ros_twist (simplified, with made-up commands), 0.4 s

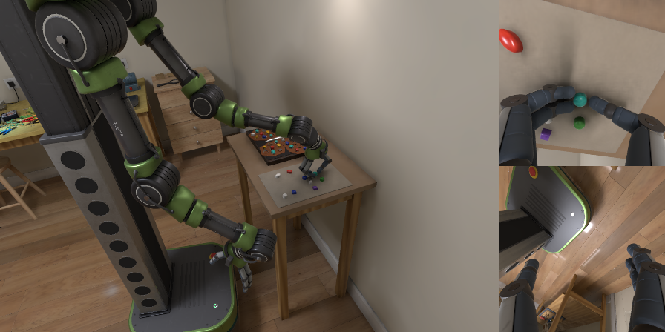R 257 -248 631, -29 8 -95, 73 -63 -28, 126, tips 0 -75 146, 12 74 147, -12 74 147. L 637 26 783, 0 1 -100, 95 31 0, 17, tips 0 18 129, 12 -17 130, -12 -17 131. Base. Camera 329 -868 1505, 5 81 -58, 99 -12 -9

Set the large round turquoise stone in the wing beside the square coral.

right_twist: {linear: {x: 0.000, y: 0.000, z: 0.000}, angular: {x: 0.00, y: 0.00, z: 0.00}}
right_gripper: {position: 0.126}
right_thumb: {thumb_x: 0.000, thumb_y: 0.000, thumb_z: 0.000}
right_index: {index_x: 0.000, index_y: 0.000, index_z: 0.000}
right_middle: {middle_x: 0.000, middle_y: 0.000, middle_z: 0.000}
left_twist: {linear: {x: -0.001, y: 0.000, z: -0.001}, angular: {x: 0.00, y: 0.00, z: 0.00}}
left_gripper: {position: 0.009}
left_thumb: {thumb_x: 0.000, thumb_y: -0.013, thumb_z: -0.001}
left_index: {index_x: 0.000, index_y: 0.012, index_z: 0.000}
left_middle: {middle_x: 0.000, middle_y: 0.011, middle_z: 0.000}
cmd_vel: {linear: {x: 0.000, y: 0.000}, angular: {z: 0.000}}
